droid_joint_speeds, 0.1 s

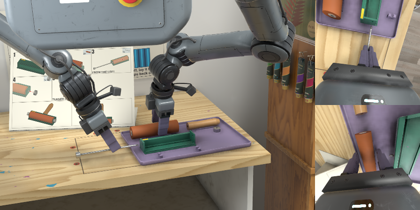R joints 40 30 -68 89 -54 -49 12, 492 -106 879, 33 9 -94, -90 -26 -34, 52. L joints 73 28 -126 107 -22 -24 -102, 348 28 879, 12 -42 -90, -96 -28 0, 4. Torso joints 649. Base. Camera -947 -81 1444, 94 -1 -33, -3 -100 -4

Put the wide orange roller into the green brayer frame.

[-0.01, -0.03, -0.03, -0.06, 0.07, 0.01, -0.05, 0.44, 0.00, 0.00, 0.00, 0.00, 0.00, 0.00, 0.00, 1.00, 0.000, 0.000, 0.000, 0.00]
